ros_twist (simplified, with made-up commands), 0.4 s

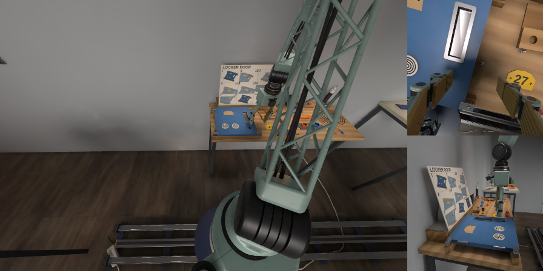R 483 -503 92, 0 1 -100, -34 -94 -1, 96. Base. Camera 48 174 774, 56 -30 -77, -47 -88 0

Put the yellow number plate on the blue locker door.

twist: {linear: {x: -0.082, y: -0.200, z: 0.002}, angular: {x: 0.00, y: 0.00, z: -0.20}}
gripper: {position: 0.096}
cmd_vel: {linear: {x: 0.000, y: 0.000}, angular: {z: 0.000}}
